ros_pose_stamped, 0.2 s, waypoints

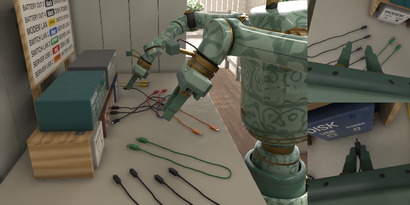R 627 -275 867, 57 2 -82, 0 -100 -2, 11. L 475 404 1042, 57 1 -82, 1 -100 -1, 30. Base. Camera 508 1023 1324, 0 -92 -39, -100 1 -2
right_pose: {position: {x: 0.6266, y: -0.2750, z: 0.8671}, orientation: {x: -0.954, y: 0.001, z: -0.299, w: 0.009}}
right_gripper: {position: 0.0108}
left_pose: {position: {x: 0.4753, y: 0.4041, z: 1.0416}, orientation: {x: -0.954, y: -0.001, z: -0.300, w: 0.005}}
left_gripper: {position: 0.0302}
base: {forward: 0.0000, left: 0.0000, turn_left: 0.000}

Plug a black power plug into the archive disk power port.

right_pose: {position: {x: 0.6367, y: -0.2810, z: 0.8673}, orientation: {x: -0.954, y: 0.000, z: -0.300, w: 0.009}}
right_gripper: {position: 0.0000}
left_pose: {position: {x: 0.4760, y: 0.4039, z: 1.0422}, orientation: {x: -0.955, y: -0.002, z: -0.297, w: 0.003}}
base: {forward: 0.0002, left: 0.0001, turn_left: 0.001}
